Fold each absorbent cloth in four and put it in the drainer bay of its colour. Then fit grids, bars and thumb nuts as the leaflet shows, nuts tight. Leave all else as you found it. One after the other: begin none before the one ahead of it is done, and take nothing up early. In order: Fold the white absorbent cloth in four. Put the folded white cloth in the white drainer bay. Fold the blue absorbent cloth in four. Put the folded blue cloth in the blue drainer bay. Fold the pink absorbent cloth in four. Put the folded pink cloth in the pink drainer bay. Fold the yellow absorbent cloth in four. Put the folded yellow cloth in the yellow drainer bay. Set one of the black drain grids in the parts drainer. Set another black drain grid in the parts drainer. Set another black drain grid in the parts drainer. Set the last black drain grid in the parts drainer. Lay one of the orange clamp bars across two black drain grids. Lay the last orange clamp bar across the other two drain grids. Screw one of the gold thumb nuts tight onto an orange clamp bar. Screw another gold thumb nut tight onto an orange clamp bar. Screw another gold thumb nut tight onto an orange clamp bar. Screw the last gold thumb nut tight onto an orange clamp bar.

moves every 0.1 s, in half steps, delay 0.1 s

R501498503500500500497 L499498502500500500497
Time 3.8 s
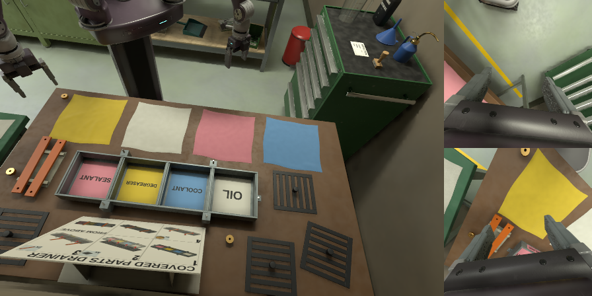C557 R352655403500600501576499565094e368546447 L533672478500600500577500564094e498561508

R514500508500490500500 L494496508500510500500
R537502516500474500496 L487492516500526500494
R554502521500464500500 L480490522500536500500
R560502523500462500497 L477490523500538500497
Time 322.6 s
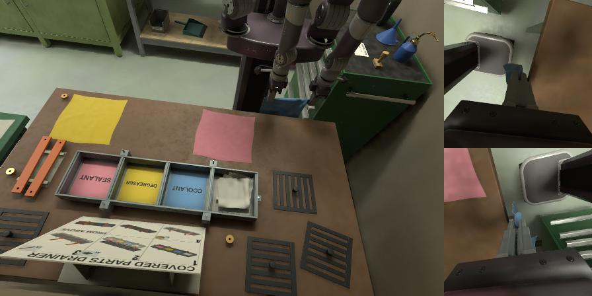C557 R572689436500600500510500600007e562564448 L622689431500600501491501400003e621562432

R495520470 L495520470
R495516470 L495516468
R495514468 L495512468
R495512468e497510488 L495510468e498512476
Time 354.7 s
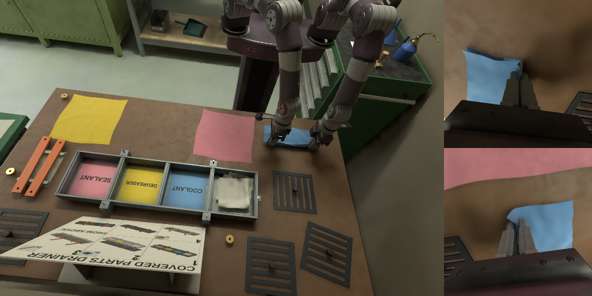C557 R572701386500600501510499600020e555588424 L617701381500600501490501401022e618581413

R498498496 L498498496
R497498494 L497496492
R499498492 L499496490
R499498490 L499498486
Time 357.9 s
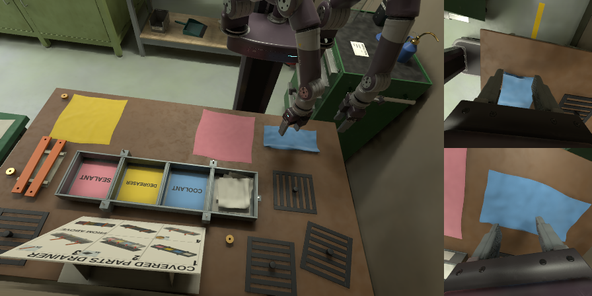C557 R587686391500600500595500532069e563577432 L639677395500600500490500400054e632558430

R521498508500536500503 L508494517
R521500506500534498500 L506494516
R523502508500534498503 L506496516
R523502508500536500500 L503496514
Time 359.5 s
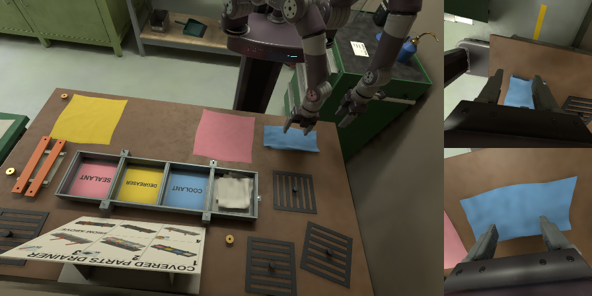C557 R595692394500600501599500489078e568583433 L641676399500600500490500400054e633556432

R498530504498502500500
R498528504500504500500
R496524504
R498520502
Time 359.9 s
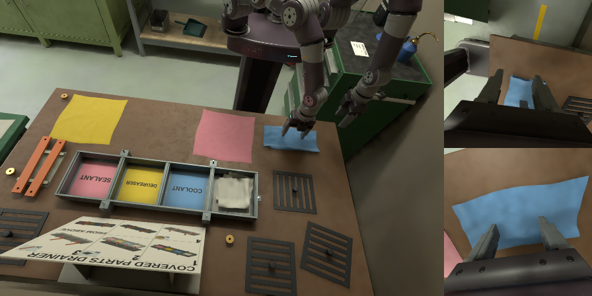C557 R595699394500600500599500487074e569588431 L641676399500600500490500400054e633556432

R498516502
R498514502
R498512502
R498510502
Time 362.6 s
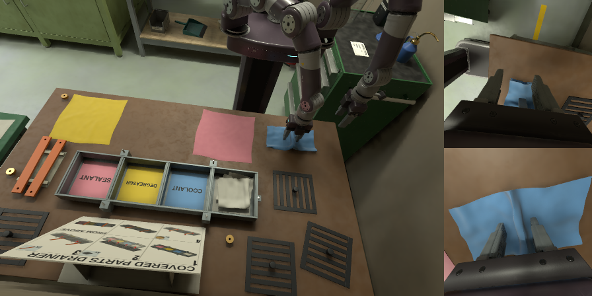C557 R595704394500600500599500487046e569592430 L641676399500600500490500400054e633556432

hold
hold
hold
R498502504498500500493
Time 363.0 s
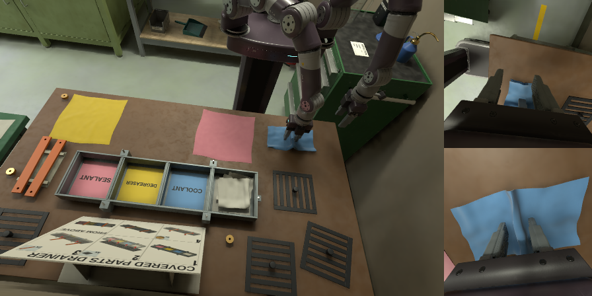C557 R595704394500600500599500487039e570592430 L641676399500600500490500400054e633556432

hold
hold
hold
R498502502500500500493
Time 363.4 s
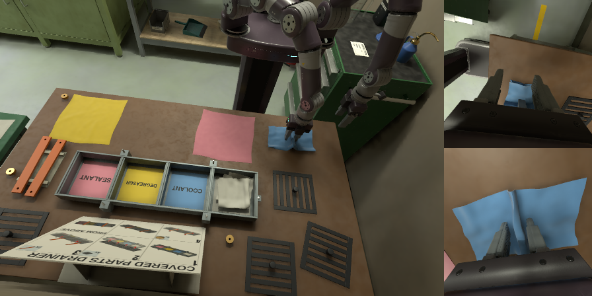C557 R595704394500600499599500487032e570592431 L641676399500600500490500400054e633556432

hold
hold
hold
R496504502500500500493
hold
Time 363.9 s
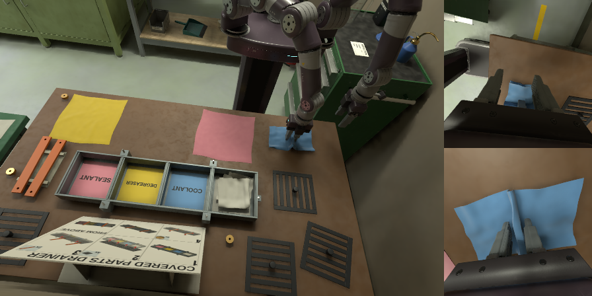C557 R595704394500600500599500487019e570592431 L641676399500600500490500400054e633556432

hold
hold
R498504502500500500493
hold
hold
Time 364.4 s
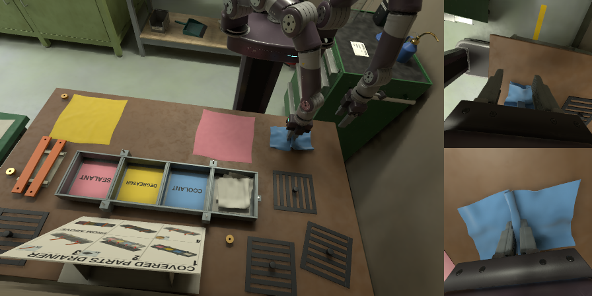C557 R595704394500600500599500487013e570592431 L641676399500600500490500400054e633556432

hold
R498504502500500500495
hold
hold
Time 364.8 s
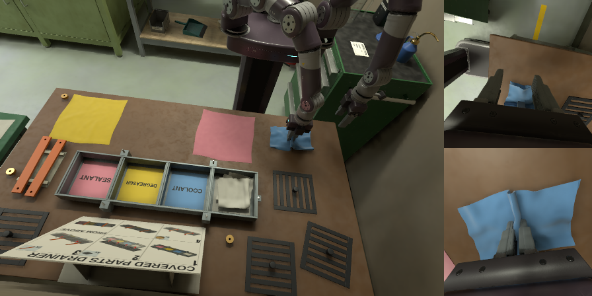C557 R595704394500600500599500487010e570592431 L641676399500600500490500400054e633556432

hold
R498504502500500498495
hold
hold
hold
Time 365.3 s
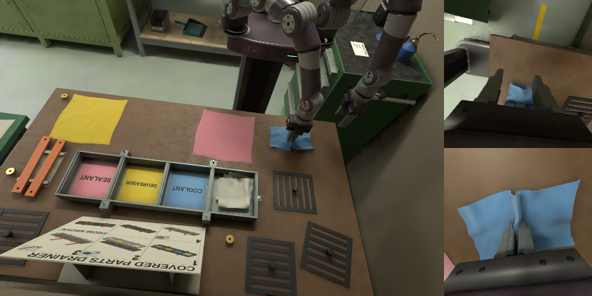C557 R595704394500600500599500487009e569592430 L641676399500600500490500400054e633556432

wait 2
R498502502
R498500502
R498496502
R498494502500500500509
R498494502
R498494502500500500514
R498494502500500500507
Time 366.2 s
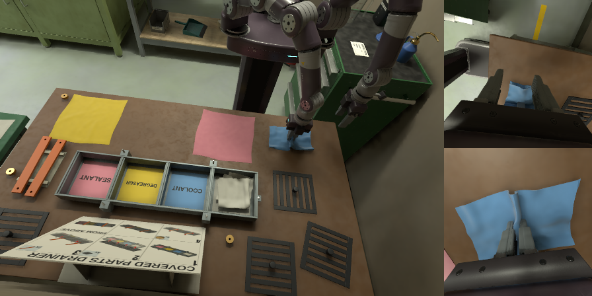C557 R595703394500600500599500487023e569591431 L641676399500600500490500400054e633556432

R498494502
hold
hold
R498498502500500500487
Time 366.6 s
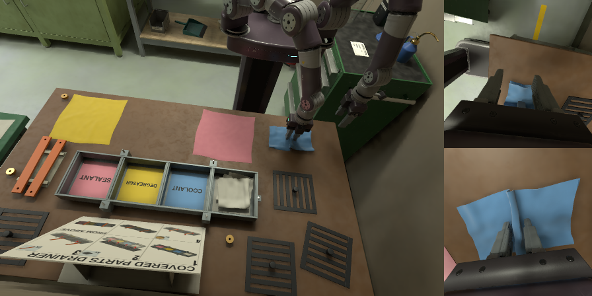C557 R595702394500600500599500487024e569591431 L641676399500600500490500400054e633556432

hold
R498498502500500500496
hold
hold
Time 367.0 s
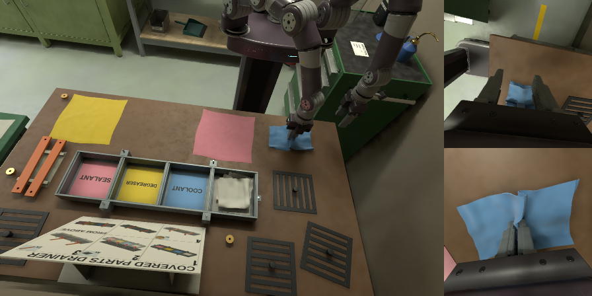C557 R595702394500600500599500487008e569591431 L641676399500600500490500400054e633556432

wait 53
R498492502
R498486502
R498484502
R498484502
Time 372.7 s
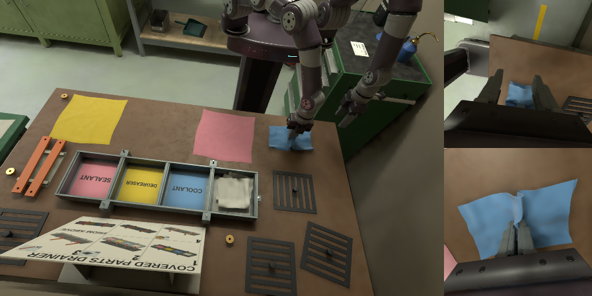C557 R595701394500600500599500487008e569589431 L641676399500600500490500400054e633556432

R498482502
R498482502
R498482502
R500482502
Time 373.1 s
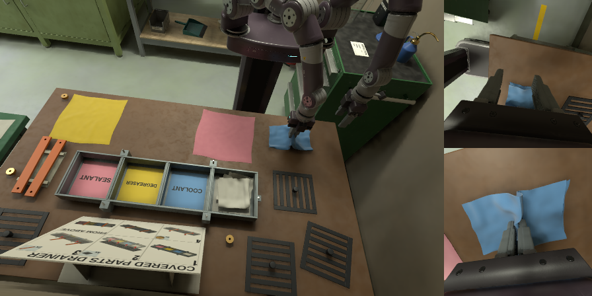C557 R595698394500600500599500487008e569586432 L641676399500600500490500400054e633556432

R500484502
R498486502
R496490502
hold
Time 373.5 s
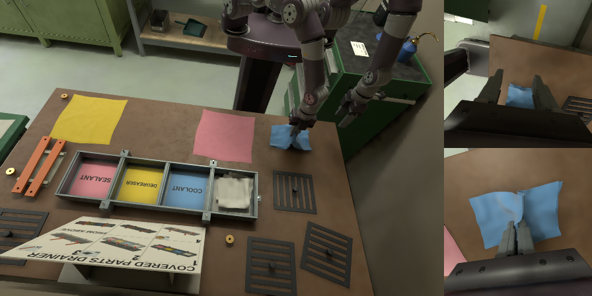C557 R595695394500600500599500487008e568584432 L641676399500600500490500400054e633556432

hold
hold
R500490502
R500482502
R498480502
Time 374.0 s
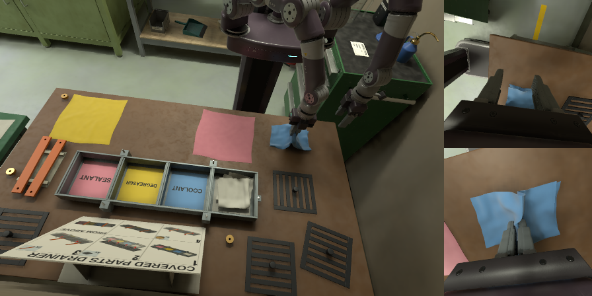C557 R595694394500600500599500487008e568583433 L641676399500600500490500400054e633556432

R496482502
R498480502
R498480502
R498480502
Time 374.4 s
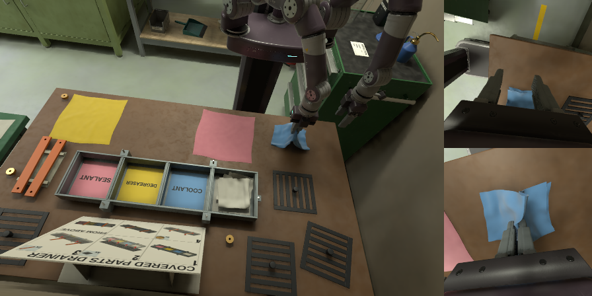C557 R595690394500600500599500487008e567580434 L641676399500600500490500400054e633556432

R498482502
R498480502
R498482502
R498488502
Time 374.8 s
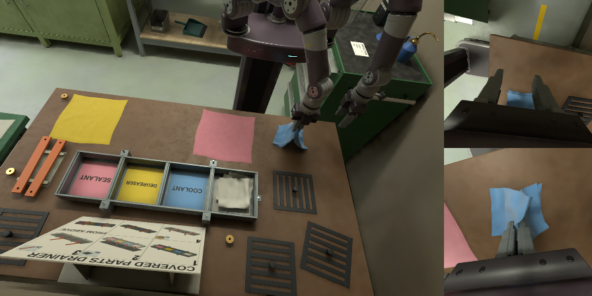C557 R595686394500600500599500487008e567578434 L641676399500600500490500400054e633556432

hold
hold
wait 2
R498488502
R498480502
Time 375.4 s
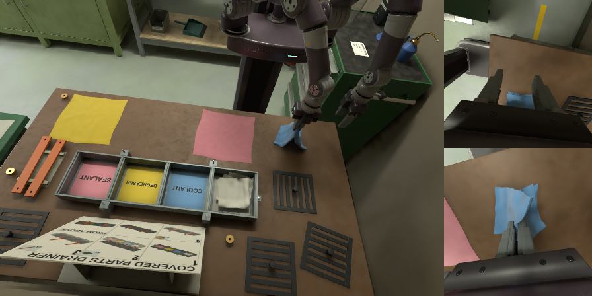C557 R595685394500600500599500487008e567577435 L641676399500600500490500400054e633556432

R498476502
R498478504
R498478504
R498476502
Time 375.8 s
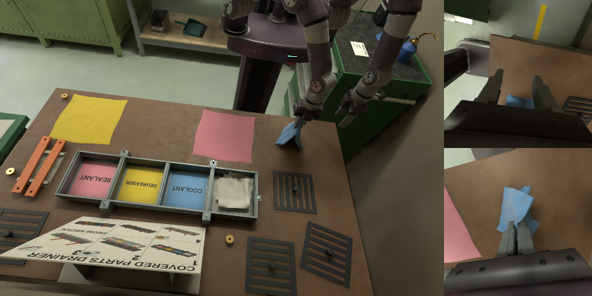C557 R595680395500600500599500487008e566574436 L641676399500600500490500400054e633556432

R498474500
R498476502
R498478502
R498478502
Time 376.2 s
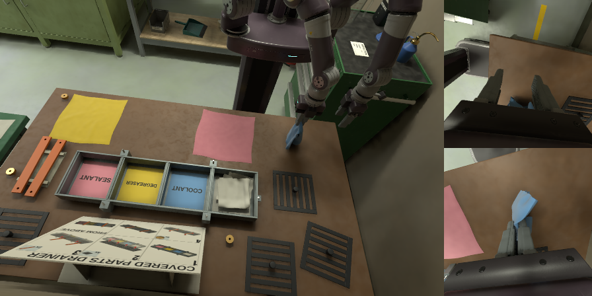C557 R595676394500600500599500487008e565571437 L641676399500600500490500400054e633556432

R498478502
R498476502
R498476502
R498478502
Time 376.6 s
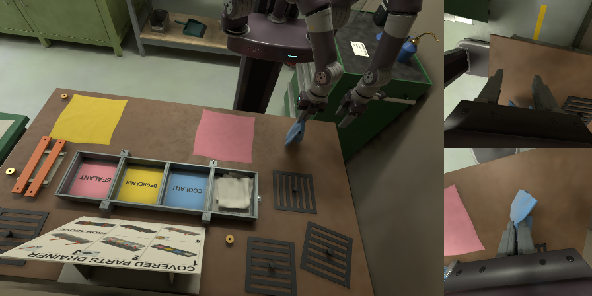C557 R595671394500600500599500487008e564569438 L641676399500600500490500400054e633556432

R498486502
hold
hold
hold
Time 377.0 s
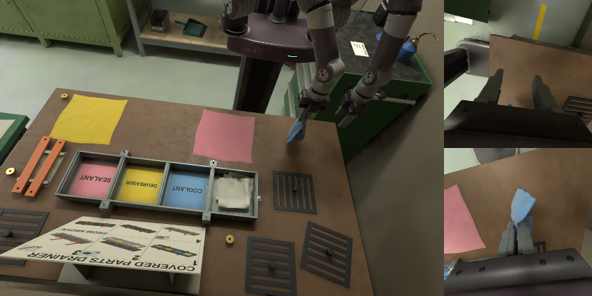C557 R595669394500600500599500487008e564568439 L641676399500600500490500400054e633556432

hold
hold
hold
hold
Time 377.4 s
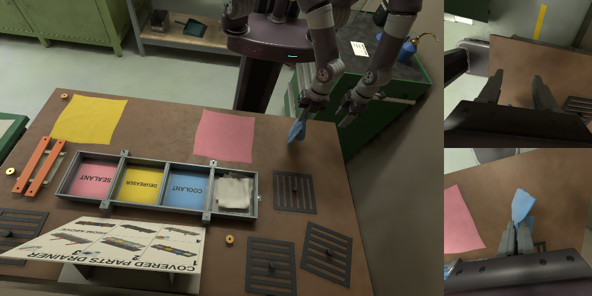C557 R595670394500600500599500487008e564568439 L641676399500600500490500400054e633556432

hold
hold
B501498500
B506492500
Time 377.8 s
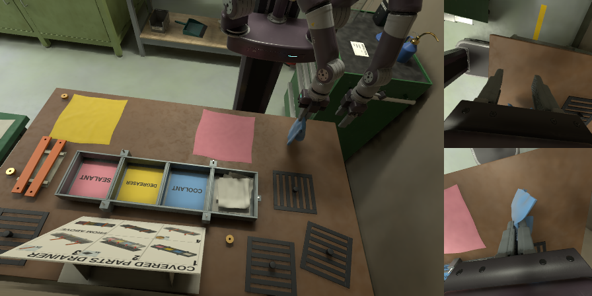C557 R595670394500600500599500487008e564568439 L641676399500600500490500400054e633556432

R496498502 B515482500
B524471500
B530461500
B535455500
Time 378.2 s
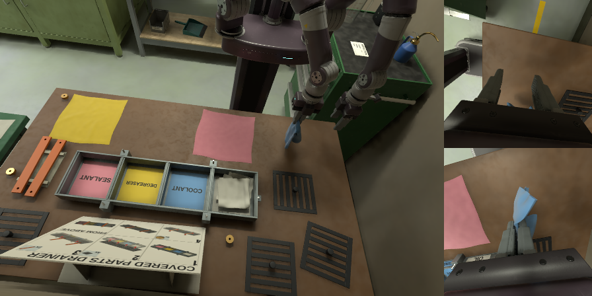C557 R583669387500600500599500487008e551568431 L629676392500600500490500400054e620556424

B539451500
B540450500
B538451500
B534457500
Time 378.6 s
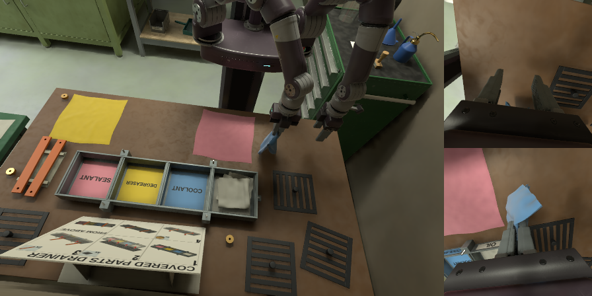C557 R561670372500600500599500487008e530568417 L607676377500600500490500400054e599556410

B528464500
B522473500
B513484500
hold
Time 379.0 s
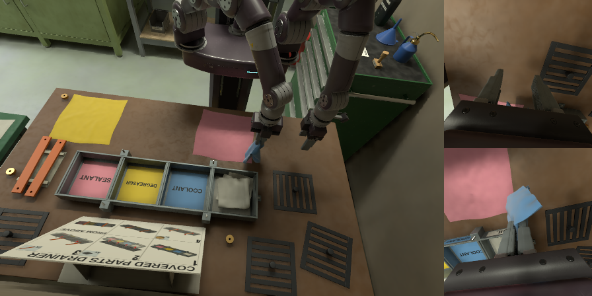C557 R548670364501600500599499487008e517568409 L594676369501600500490500400054e586556402

hold
hold
hold
hold
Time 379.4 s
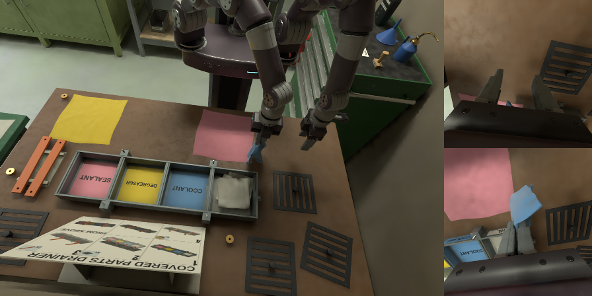C557 R549669365500600500599500487008e517568409 L595676370500600500490500400054e586556402

hold
hold
hold
hold
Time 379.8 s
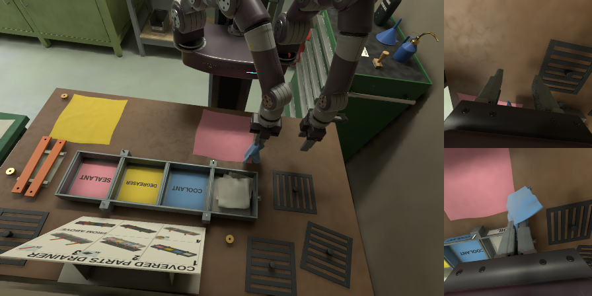C557 R548670364500600500599500487008e517568409 L594676369500600500490500400054e586556402

R498498502 L498498502
hold
hold
hold
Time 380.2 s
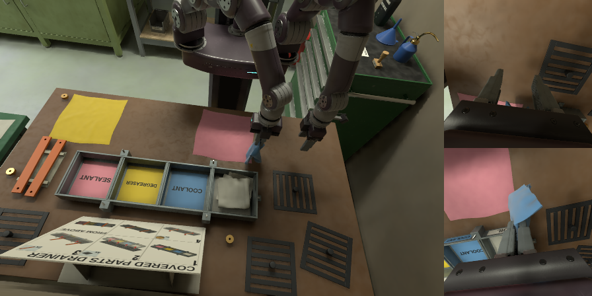C557 R548670364500600500599500487008e517568408 L594676369500600500490500400054e586556402

hold
hold
hold
hold
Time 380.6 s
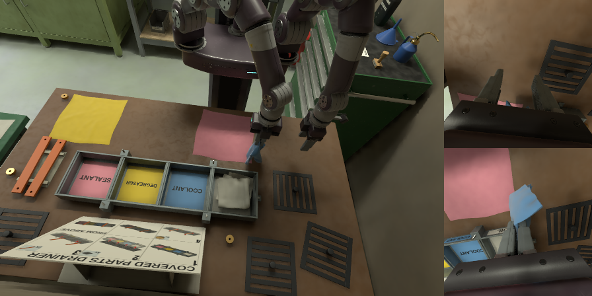C557 R549670364500600500599500487008e517568409 L594676369500600500490500400054e586556402

hold
hold
hold
hold
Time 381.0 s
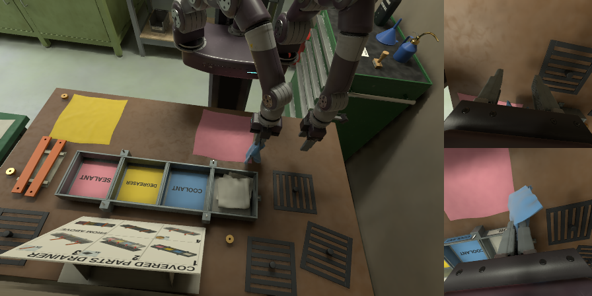C557 R548670364500600500599500487008e517568408 L594676369500600500490500400054e586556402

hold
hold
hold
hold
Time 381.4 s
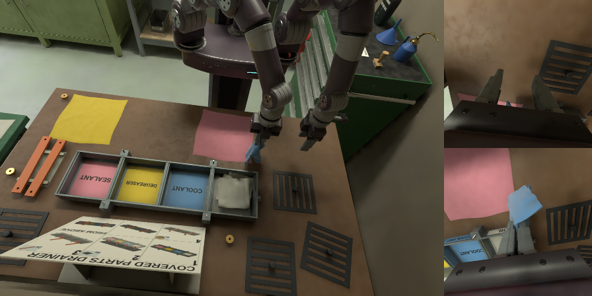C557 R548670364500600500599500487008e517568408 L594676369500600500490500400054e586556402

hold
hold
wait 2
R481496510500488500500
R464494518500476500500
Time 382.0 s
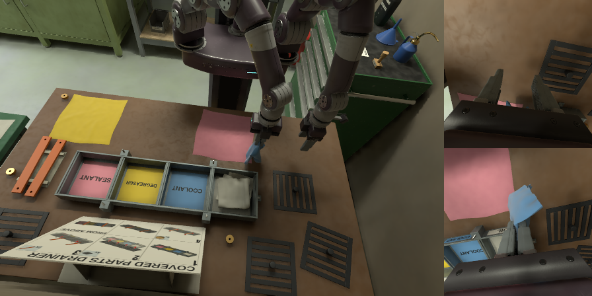C557 R548670364500600500599500488008e516567409 L594676369500600500490500400054e586556402

R456494521500470500500
R456494519500470500500
R456494519500468500500
R458494518500468502500
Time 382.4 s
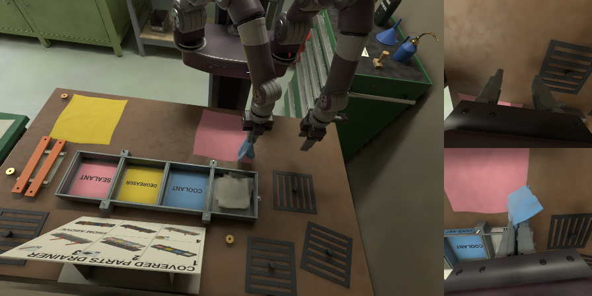C557 R539669368501600500600499509008e511562411 L594676369500600500490500400054e586556402

R457496516500470502500
R457498514500470500500
R457496512500470500500
R457498512500470502500
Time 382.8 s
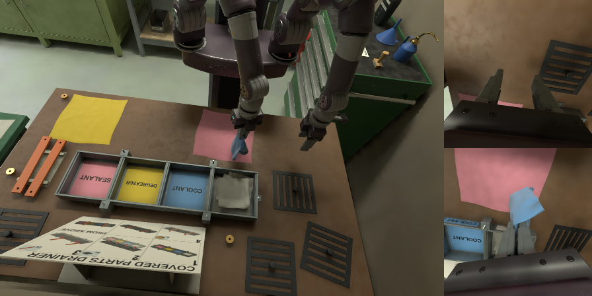C557 R531668370501600500595499531008e507559412 L594676369500600500490500400054e586556402

R459498512500470502500
R457498510500468500500
R457500508500466500500
R457500510500466502500
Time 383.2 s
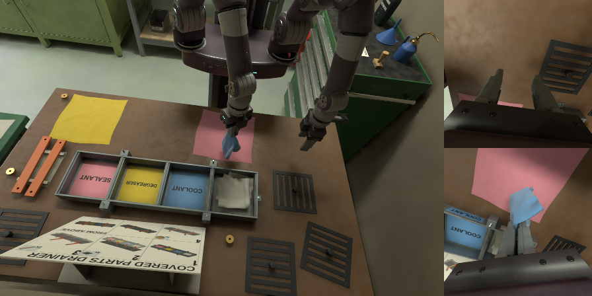C557 R522668372501600500585499552008e502557413 L594676369500600500490500400054e586556402

R457500510500468502500
R459500508498468500500
R459502508500468500500
R459500508500466502500
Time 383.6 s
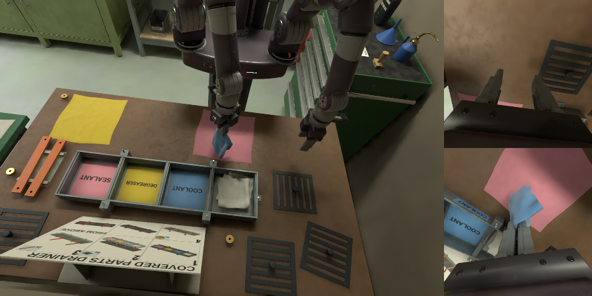C557 R514668374501600500570500571008e498555414 L594676369500600500490500400054e586556402

R459500508500466502500
R461502508500466500500
R463502508500468500500
R462502506498468502500
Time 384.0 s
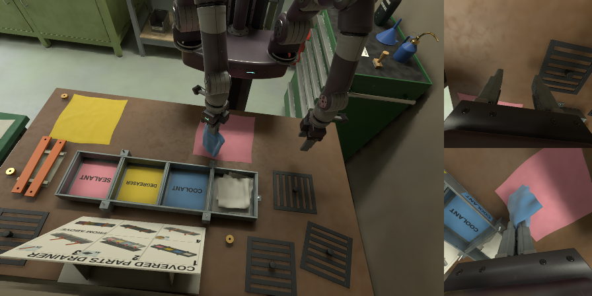C557 R506669375501600500551499586008e493554414 L594676369500600500490500400054e586556402

R464502504498472502500
R466504501500476502500
R466504497500478500500
R467506493500478500500
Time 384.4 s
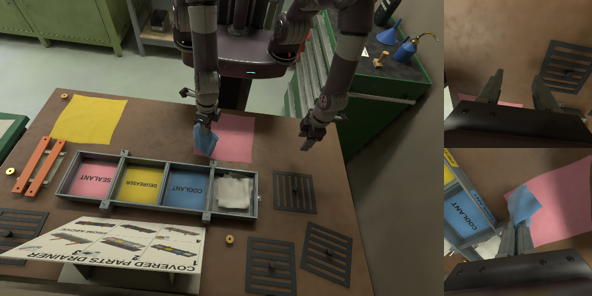C557 R498670375500600500532500595008e490554413 L594676369500600500490500400054e586556402

R469508489500480500500
R469508487500480502500
R468508485500480502500
R472508485498480500500
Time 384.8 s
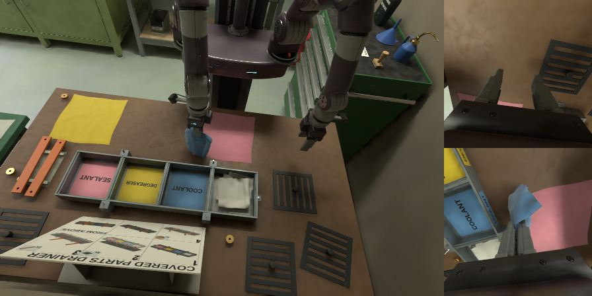C557 R492672372500600501517499599008e486557410 L594676369500600500490500400054e586556402

R483506492498488500500
hold
R498498502500500500495
R500498502500500500500
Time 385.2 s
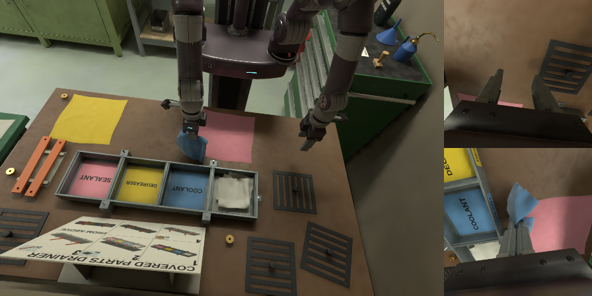C557 R489673370500600500510500600005e485557409 L594676369500600500490500400054e586556402

hold
hold
hold
hold
